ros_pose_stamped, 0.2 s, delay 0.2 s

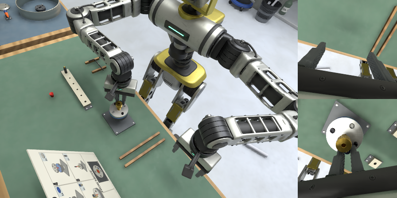R 390 -8 108, 1 0 -100, 57 -82 0, 14. L 423 331 172, 0 0 -100, -10 -100 0, 90. Base. Camera 699 308 756, -50 -31 -81, -67 73 14
right_pose: {position: {x: 0.3900, y: -0.0076, z: 0.1082}, orientation: {x: -0.955, y: -0.296, z: -0.004, w: 0.001}}
right_gripper: {position: 0.0139}
left_pose: {position: {x: 0.4225, y: 0.3308, z: 0.1723}, orientation: {x: -0.999, y: 0.048, z: -0.002, w: 0.001}}
left_gripper: {position: 0.0898}
base: {forward: 0.0000, left: 0.0000, turn_left: 0.000}

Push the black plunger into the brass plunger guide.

right_pose: {position: {x: 0.3889, y: -0.0078, z: 0.1150}, orientation: {x: -0.955, y: -0.296, z: -0.004, w: 0.001}}
right_gripper: {position: 0.0266}
left_pose: {position: {x: 0.4223, y: 0.3307, z: 0.1724}, orientation: {x: -0.999, y: 0.048, z: -0.002, w: 0.001}}
